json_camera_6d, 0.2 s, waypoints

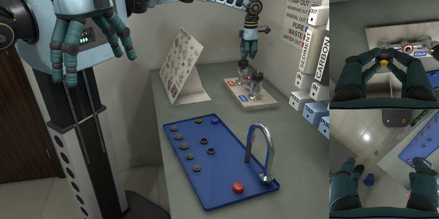R -116 -80 430, 7 86 51, 61 -44 66, 112, tips 19 -66 131, 19 66 131, -19 66 131, -19 -66 131. L 400 -259 1195, 7 86 51, 0 51 -86, 11, tips 19 14 131, 19 -14 131, -19 -14 131, -19 14 131. Base. Camera 586, -7 -86 -51
{"right": {"position": [-0.116, -0.080, 0.430], "rotation": [-0.790, -0.262, 0.554, 0.609, -0.444, 0.658], "gripper": 0.112, "thumb": [0.019, -0.066, 0.131], "index": [0.019, 0.066, 0.131], "middle": [-0.019, 0.066, 0.131], "ring": [-0.019, -0.066, 0.131]}, "left": {"position": [0.400, -0.259, 1.195], "rotation": [0.997, -0.065, -0.035, 0.003, 0.512, -0.859], "gripper": 0.011, "thumb": [0.019, 0.014, 0.131], "index": [0.019, -0.014, 0.131], "middle": [-0.019, -0.014, 0.131], "ring": [-0.019, 0.014, 0.131]}, "base": [0.000, 0.000, 0.000]}

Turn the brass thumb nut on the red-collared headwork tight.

{"right": {"position": [-0.116, -0.080, 0.430], "rotation": [-0.790, -0.261, 0.554, 0.608, -0.444, 0.658], "gripper": 0.112, "thumb": [0.019, -0.066, 0.131], "index": [0.019, 0.066, 0.131], "middle": [-0.019, 0.066, 0.131], "ring": [-0.019, -0.066, 0.131]}, "left": {"position": [0.392, -0.247, 1.184], "rotation": [0.530, 0.396, -0.750, -0.845, 0.324, -0.426], "gripper": 0.012, "thumb": [0.019, 0.014, 0.131], "index": [0.019, -0.014, 0.131], "middle": [-0.019, -0.014, 0.131], "ring": [-0.019, 0.017, 0.132]}, "base": [0.000, 0.000, -0.001]}
